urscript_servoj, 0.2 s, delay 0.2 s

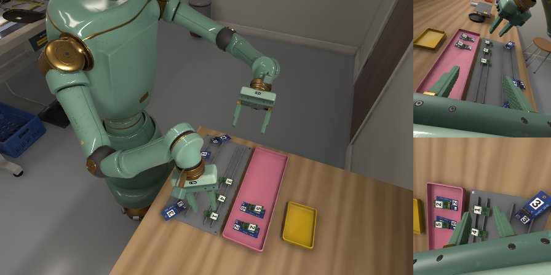R joints 56 27 -14 93 80 -142 -48, 621 -352 67, 33 -14 -94, -87 -42 -24, 41. L joints 78 15 -60 69 -94 62 -67, 633 -67 118, 11 -88 -46, -99 -12 -1, 81. Torso joints 219. Camera 785 -662 732, -30 60 -74, 89 45 0
servoj([0.9770, 0.4777, -0.2467, 1.6151, 1.3923, -2.4828, -0.8321]) # right
rq_move(160) # right
servoj([1.3670, 0.2646, -1.0541, 1.2043, -1.6421, 1.0832, -1.1769]) # left
rq_move(67) # left
set_torso([0.219])

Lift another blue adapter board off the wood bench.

servoj([1.0563, 0.6984, -0.4368, 1.5807, 1.8007, -2.5215, -0.3890]) # right
servoj([1.3660, 0.2646, -1.0541, 1.2040, -1.6419, 1.0828, -1.1777]) # left
